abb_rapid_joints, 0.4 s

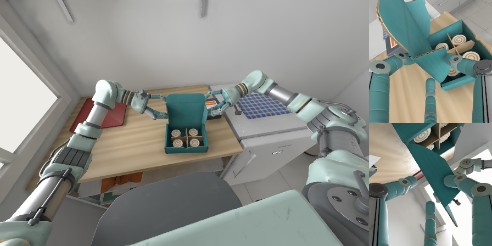R joints 63 62 -62 88 -67 83 55, 496 -240 1011, 2 89 -46, -41 43 81, 50, tips 0 -33 146, 29 16 147, -29 17 147. L joints 57 14 -37 76 133 -105 71, 526 -47 1010, -24 -85 -46, -97 23 9, 50, tips 0 33 146, 28 -17 147, -29 -17 147. Torso joints 366. Base. Head -15 48. Camera 102 -22 1399, 64 -17 -75, -26 -97 0
T_ROB_R: MoveAbsJ [63.0,62.2,-62.2,88.1,-67.2,83.5,55.4], vmax, fine, tool0;
T_ROB_R: g_MoveTo 50.3;
T_ROB_R: Set_thumb [0.0,-32.8,146.4];
T_ROB_R: Set_index [29.3,16.0,146.5];
T_ROB_R: Set_middle [-28.8,16.5,146.7];
T_ROB_L: MoveAbsJ [57.3,14.0,-37.2,76.3,133.2,-105.0,70.9], vmax, fine, tool0;
T_ROB_L: g_MoveTo 50.0;
T_ROB_L: Set_thumb [0.0,32.6,146.0];
T_ROB_L: Set_index [28.4,-16.6,146.8];
T_ROB_L: Set_middle [-29.1,-16.6,146.6];
Set_torso [366.3];
Set_base [0.0,0.0,0.0];
Set_head [-15.0,48.0];

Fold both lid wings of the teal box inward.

T_ROB_R: MoveAbsJ [59.8,65.3,-59.6,96.2,-66.1,71.1,61.4], vmax, fine, tool0;
T_ROB_R: g_MoveTo 31.5;
T_ROB_R: Set_thumb [0.0,-20.8,146.4];
T_ROB_R: Set_index [17.2,10.3,146.4];
T_ROB_R: Set_middle [-17.8,10.5,146.7];
T_ROB_L: MoveAbsJ [53.7,14.6,-35.1,85.2,124.0,-98.1,71.3], vmax, fine, tool0;
T_ROB_L: g_MoveTo 32.1;
T_ROB_L: Set_thumb [0.0,21.2,147.0];
T_ROB_L: Set_index [17.4,-10.6,146.8];
T_ROB_L: Set_middle [-18.1,-10.6,146.6];
Set_base [0.0,0.1,0.0];
